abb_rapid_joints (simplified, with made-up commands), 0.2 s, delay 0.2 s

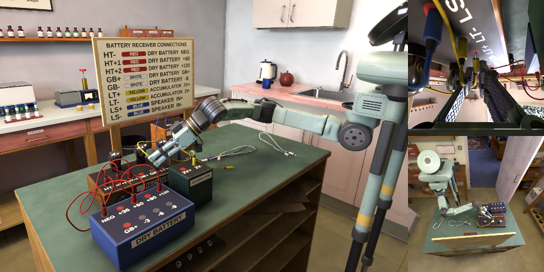R joints -14 95 -78 88 59 -64 48, 616 637 109, 39 69 -62, -87 49 0, 10. Torso joints 606. Base. Camera -72 1071 482, 68 -64 -35, -68 -73 1
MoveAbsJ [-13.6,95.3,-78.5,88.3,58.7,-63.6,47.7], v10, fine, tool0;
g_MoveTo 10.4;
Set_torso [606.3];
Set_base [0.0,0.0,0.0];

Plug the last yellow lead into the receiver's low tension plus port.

MoveAbsJ [-14.8,96.9,-77.2,85.6,64.9,-68.2,44.2], v60, fine, tool0;
g_MoveTo 7.6;
